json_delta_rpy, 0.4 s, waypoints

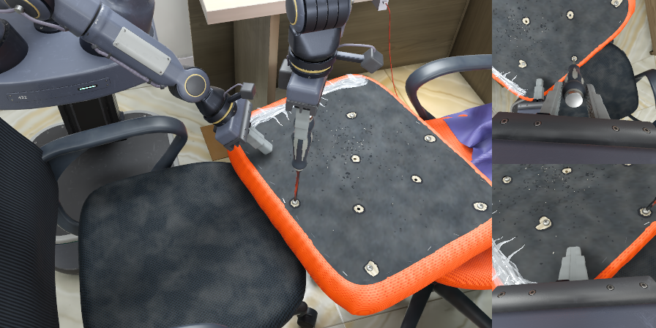R 390 410 654, 25 64 -73, 93 -37 0, 0. L 535 431 864, 0 0 -100, 86 -51 0, 35. Camera 1095 192 1470, -63 16 -76, 24 97 0

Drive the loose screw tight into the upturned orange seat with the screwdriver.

{"right": {"position": {"x": -0.1, "y": -0.5, "z": -1.6}, "rotation": {"roll": -0.2, "pitch": 0.1, "yaw": 0.0}}, "left": {"position": {"x": 1.1, "y": 0.0, "z": 9.6}, "rotation": {"roll": -0.1, "pitch": 0.1, "yaw": 39.7}, "grip": 0.23}}
